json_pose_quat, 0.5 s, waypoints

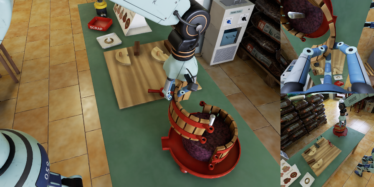R 544 36 1012, 0 1 -100, -82 58 1, 19, tips 0 -7 146, 20 13 149, -17 14 149. Base. Camera 322 -356 1491, 17 65 -74, 96 -29 -3
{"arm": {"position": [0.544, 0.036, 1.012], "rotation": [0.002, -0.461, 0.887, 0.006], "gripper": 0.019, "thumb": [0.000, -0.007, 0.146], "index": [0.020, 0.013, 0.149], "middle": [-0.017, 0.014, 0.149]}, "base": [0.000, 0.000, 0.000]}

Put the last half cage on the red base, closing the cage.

{"arm": {"position": [0.545, 0.002, 1.002], "rotation": [-0.001, -0.449, 0.893, 0.001], "gripper": 0.004, "thumb": [0.000, 0.016, 0.130], "index": [0.008, -0.009, 0.139], "middle": [-0.006, -0.008, 0.139]}}
